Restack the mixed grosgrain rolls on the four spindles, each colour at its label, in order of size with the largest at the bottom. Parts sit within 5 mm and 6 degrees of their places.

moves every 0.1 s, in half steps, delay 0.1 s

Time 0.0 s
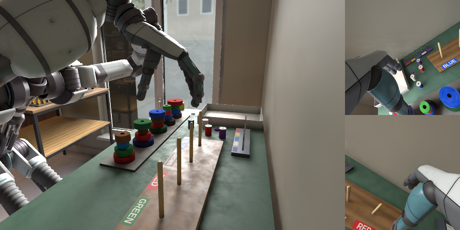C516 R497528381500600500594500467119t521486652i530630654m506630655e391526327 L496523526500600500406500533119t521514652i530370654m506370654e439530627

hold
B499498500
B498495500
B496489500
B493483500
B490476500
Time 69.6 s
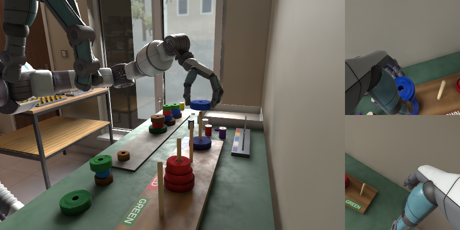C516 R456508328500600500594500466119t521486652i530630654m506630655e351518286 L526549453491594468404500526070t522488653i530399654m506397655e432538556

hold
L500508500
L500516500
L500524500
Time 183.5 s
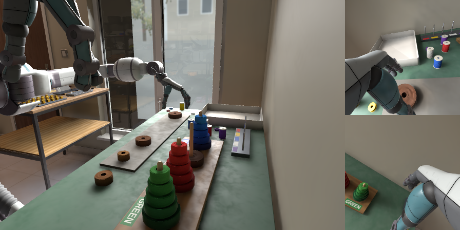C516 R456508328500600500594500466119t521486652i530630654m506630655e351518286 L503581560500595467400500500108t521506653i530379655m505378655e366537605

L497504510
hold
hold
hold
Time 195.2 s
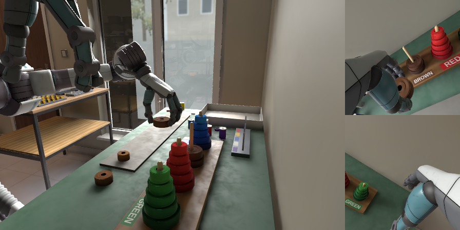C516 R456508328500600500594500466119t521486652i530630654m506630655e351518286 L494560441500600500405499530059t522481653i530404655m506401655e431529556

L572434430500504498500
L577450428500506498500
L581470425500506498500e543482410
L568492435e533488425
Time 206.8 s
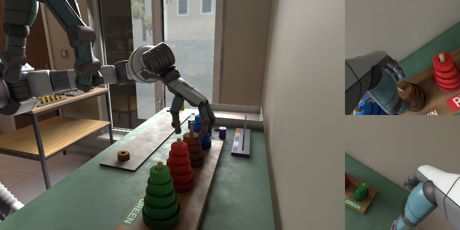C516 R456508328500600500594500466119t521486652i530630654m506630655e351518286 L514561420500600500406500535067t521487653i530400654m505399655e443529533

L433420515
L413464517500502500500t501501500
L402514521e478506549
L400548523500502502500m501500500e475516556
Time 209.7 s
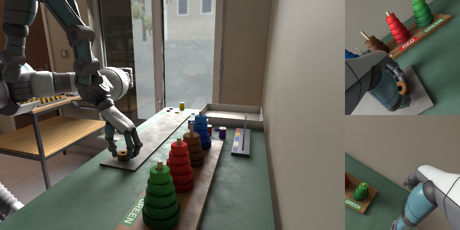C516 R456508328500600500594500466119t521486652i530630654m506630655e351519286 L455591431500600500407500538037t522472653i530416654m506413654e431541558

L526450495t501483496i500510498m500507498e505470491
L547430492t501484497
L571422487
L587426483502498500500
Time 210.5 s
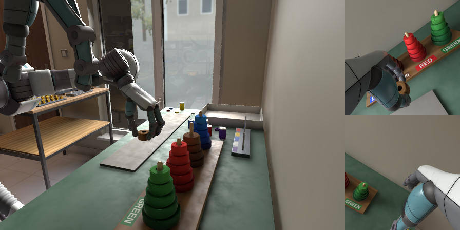C516 R456508328500600500594500466119t521486652i530630654m506630655e351519286 L480567426499600500407499537036t522472653i530417654m506414654e436529548

L595428484
L594432482500498498500
L600444481e522476449
L602462481500498498500e521480447
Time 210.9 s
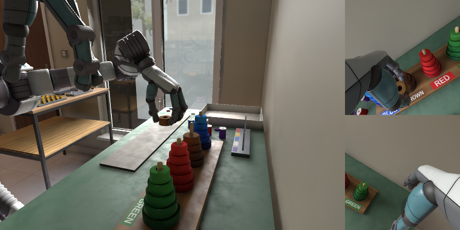C516 R456508328500600500594500466119t521486652i530630654m506630655e351518286 L499553423499600500407499536036t522472653i530417654m506414654e441524538

L587484485e517490458
L563502488
L535508493
hold
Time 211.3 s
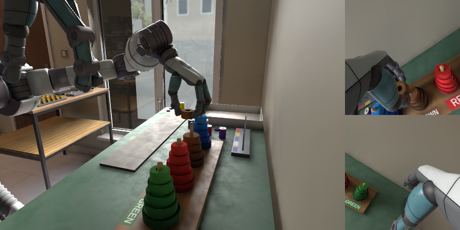C516 R456508328500600500594500466119t521486652i530630654m506630655e351519286 L515550420499600500406499535036t522472653i530416654m506414654e444523531

hold
L498500500500498498500
hold
hold
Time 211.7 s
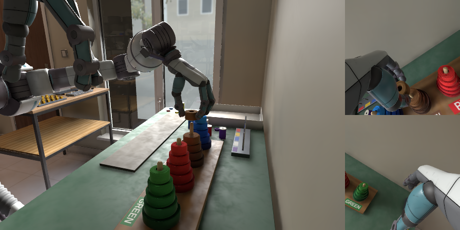C516 R456508328500600500594500466119t521486652i530630654m506630655e351519286 L515550420500600500406500535036t522472653i530417654m506414654e444524531

Lt500483497
L500504500
L500512500
L500520500
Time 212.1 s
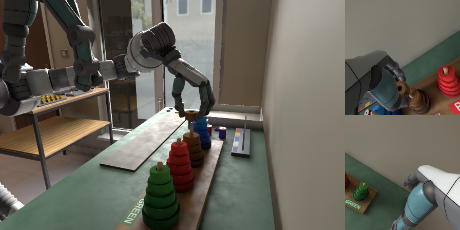C516 R456508328500600500594500466119t521486652i530630654m506630655e351519286 L515551420500600500406500535036t521472653i530417654m506414654e444524531

L500526500
L500538500
L500556500e499522508
L500558500e499522508
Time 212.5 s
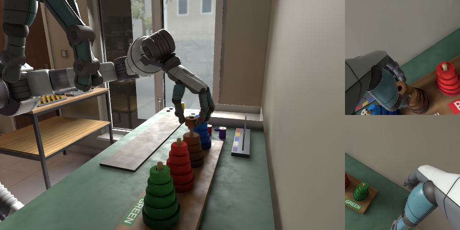C516 R456508328500600500594500466119t521486652i530630654m506630655e351519286 L515559420500600500406500535036t521472653i530417654m506414654e444528532

L502538502e499514506
L500520500e499506504
Le500502500
hold
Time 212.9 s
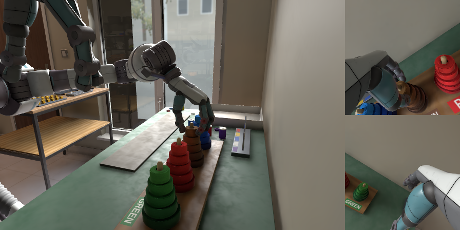C516 R456508328500600500594500466119t521486652i530630654m506630655e351518286 L515564420500600500406500535036t521472653i530417654m506414654e444529533

hold
hold
L500500500t501487497i500507498m500505499
Lt500496500i500502500m500502500
Lt500501500i500499500m500499500
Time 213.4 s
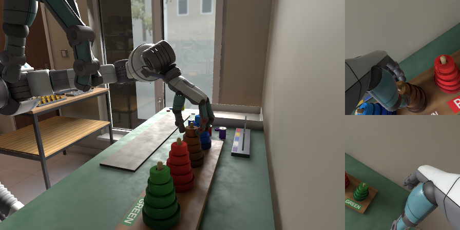C516 R456508328500600500594500466119t521486652i530630654m506630655e351518286 L515564420500600500406500535039t521473653i530415654m506412655e444529532

hold
L500500500t500501500i500499500
L500496500i500499500m500499500
L498480502t500503500i500497500m500497500
L492462503t500506500i500492500m500493500
L475438509t501509500i500489500m500491500
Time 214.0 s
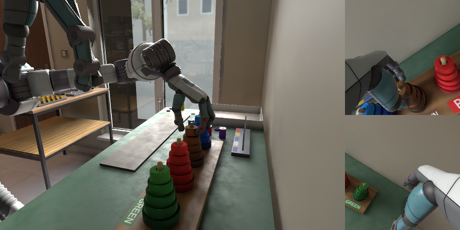C516 R456508328500600500594500466119t521486652i530630654m506630655e351518286 L515560420500600500406500534046t521476653i530411654m506409655e443528532

L454428516t501510500i500488500m500490500e488468520
L429436525t500510500i500488500m500490500e480468537
L411454529t500511500i500489500m500489500e476476547
L402470535t500510500i500490500m500490500e473488554
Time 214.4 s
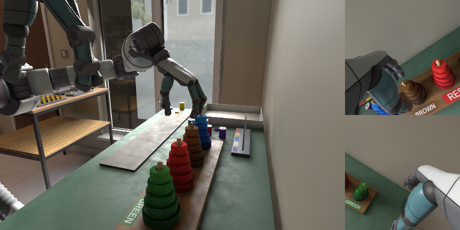C516 R456508328500600500594500466119t521486652i530630654m506630655e351519286 L502548424501600500406501534072t521488653i530396655m505396655e440523539

L400474535e471488554
L400474535t500503500e472488548
L403474532e473486542
L423482526
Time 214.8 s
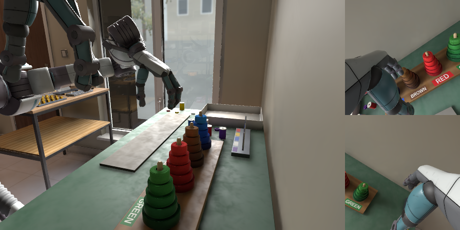C516 R456508328500600500594500466119t521486652i530630654m506630655e351518286 L483543431501600500406501534085t521495653i530390654m505389655e434521550

L446488519
L473494509
hold
hold
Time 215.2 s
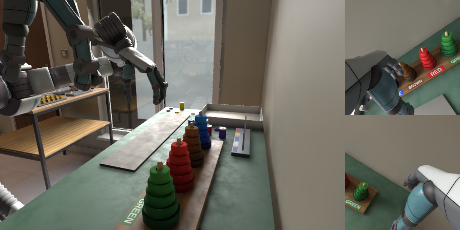C516 R456508328500600500594500466119t521486652i530630654m506630655e351519286 L475541434501600500406501535085t521495653i530390654m505389655e432520553

hold
hold
hold
hold
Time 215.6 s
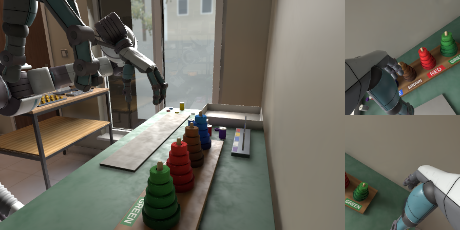C516 R456508328500600500594500466119t521486652i530630654m506630655e352519286 L475541434500600500406500535085t521495653i530390654m505389655e432520552

hold
hold
hold
hold
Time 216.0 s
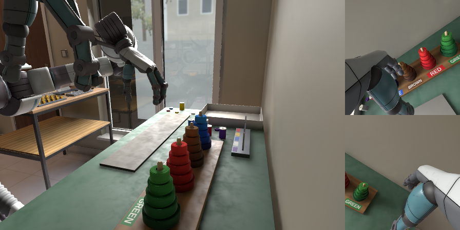C516 R456508328500600500594500466119t521486652i530630654m506630655e352519286 L475541434500600500406500535085t521495653i530390654m505389655e432520552

hold
hold
hold
hold
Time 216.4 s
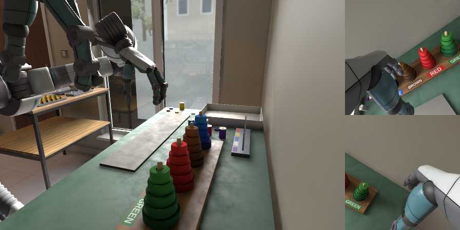C516 R456508328500600500594500466119t521486652i530630654m506630655e352519286 L475541434500600500406500535085t521495653i530390654m505389655e432520552

done
